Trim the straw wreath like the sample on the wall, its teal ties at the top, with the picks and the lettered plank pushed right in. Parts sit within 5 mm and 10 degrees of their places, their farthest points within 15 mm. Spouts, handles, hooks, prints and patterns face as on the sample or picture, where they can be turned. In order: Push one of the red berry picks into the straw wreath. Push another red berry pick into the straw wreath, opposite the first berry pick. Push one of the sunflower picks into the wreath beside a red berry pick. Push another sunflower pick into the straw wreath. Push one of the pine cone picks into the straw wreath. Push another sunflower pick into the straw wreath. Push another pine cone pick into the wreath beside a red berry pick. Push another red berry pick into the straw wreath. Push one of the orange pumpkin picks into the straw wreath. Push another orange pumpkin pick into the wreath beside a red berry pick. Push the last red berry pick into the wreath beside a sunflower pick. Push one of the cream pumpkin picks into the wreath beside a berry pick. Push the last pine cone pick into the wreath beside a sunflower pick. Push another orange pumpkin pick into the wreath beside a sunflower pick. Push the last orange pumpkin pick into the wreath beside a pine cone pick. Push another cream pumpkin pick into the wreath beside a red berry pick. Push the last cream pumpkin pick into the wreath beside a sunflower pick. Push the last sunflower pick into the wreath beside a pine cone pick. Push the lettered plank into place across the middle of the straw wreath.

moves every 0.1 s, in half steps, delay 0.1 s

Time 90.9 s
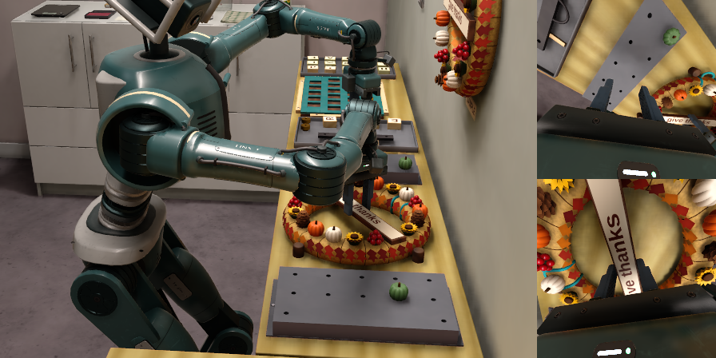C526 R550683593500600501411500454036e523629524 L557659666500600500535500406046e503608718

hold
R500510500
R500504500500500500515
R500502500
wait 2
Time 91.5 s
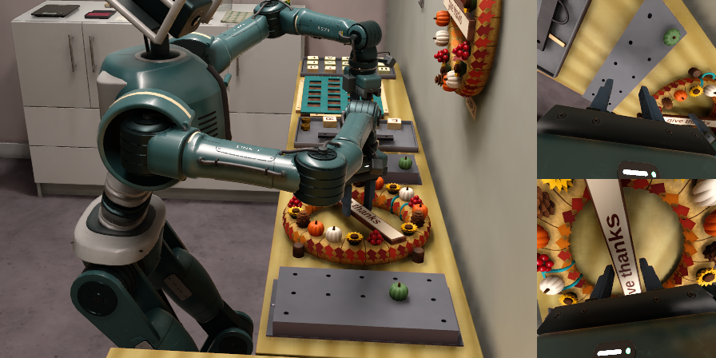C526 R550684593500600500411500454051e523630524 L557659666500600500535500406046e503608718

R500496500
R500482500
R500464500
R500444500
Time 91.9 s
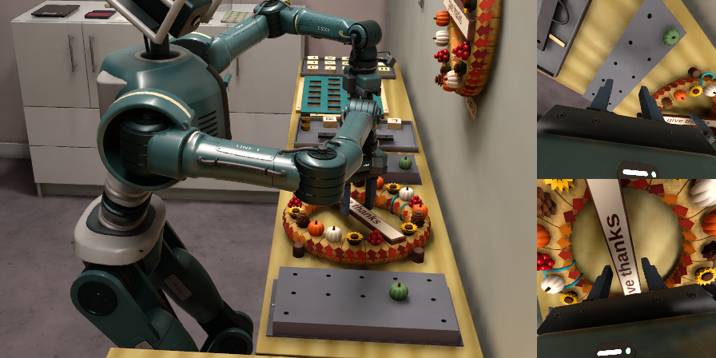C526 R550681593500600501411501454051e523628524 L557659666500600500535500406046e503608718

R497430500
R486424501
R472424501
R455426502
